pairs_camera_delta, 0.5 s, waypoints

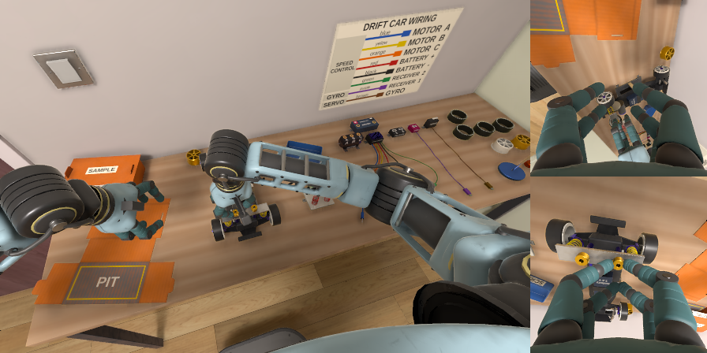R -80 70 601, -8 47 88, -90 34 -26, 10, tips 19 -14 130, 19 13 130, -19 5 130, -19 -6 130. L -241 73 514, 15 19 97, -4 -98 20, 36, tips 19 26 131, 19 -26 131, -19 -26 131, -19 26 131. Base. Head -17 53. Camera 656, 0 -60 -80

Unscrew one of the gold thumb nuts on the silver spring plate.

R: position x=-9 y=+14 z=-10 rotation rx=+0.1 ry=-42.2 rz=-56.0 grip=-10 thumb thumb_x=+0 thumb_y=+10 thumb_z=-4 index index_x=+0 index_y=-14 index_z=-6 middle middle_x=+0 middle_y=-14 middle_z=-7 ring ring_x=+0 ring_y=+14 ring_z=-7 | L: position x=+0 y=+0 z=+0 rotation rx=+0.0 ry=-0.1 rz=+0.1 grip=-1 thumb thumb_x=+0 thumb_y=+0 thumb_z=+0 index index_x=+0 index_y=+0 index_z=+0 middle middle_x=+0 middle_y=+0 middle_z=+0 ring ring_x=+0 ring_y=+0 ring_z=+0
